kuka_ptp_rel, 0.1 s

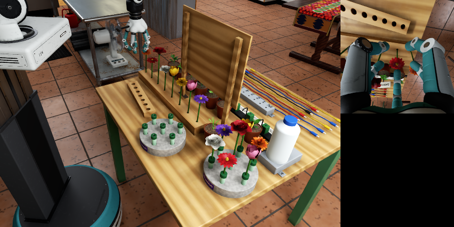R joints -48 38 105 0 36 -32, 409 388 1045, 0 0 -100, 18 98 0, 61, tips 0 -39 147, 37 -12 147, 23 31 147, -22 31 147, -37 -12 147. Torso joints 880. Base. Camera 669 -820 1578, -6 79 -61, 100 8 1

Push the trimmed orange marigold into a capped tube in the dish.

PTP_REL {A1 -1.21, A2 2.37, A3 -4.46, A4 0.08, A5 2.03, A6 0.52}
GRIP(61.1)
